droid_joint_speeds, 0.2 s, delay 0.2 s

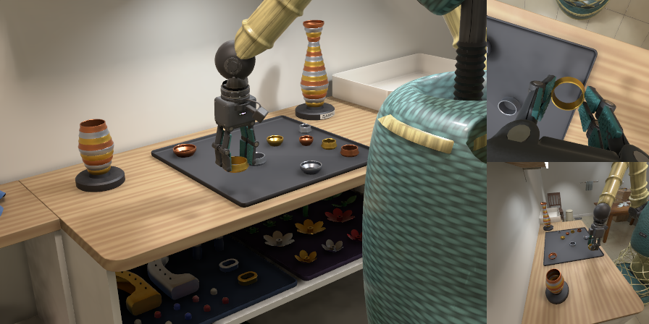R joints 153 0 29 114 -25 -40 50, 635 8 88, 9 -1 -100, 10 100 0, 53. Torso joints 496. Camera -550 919 669, 73 -57 -37, -63 -77 -5

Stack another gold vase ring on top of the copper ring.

[-0.17, -0.13, 0.06, -0.61, 0.14, -0.42, -0.06, 0.55, 0.000]
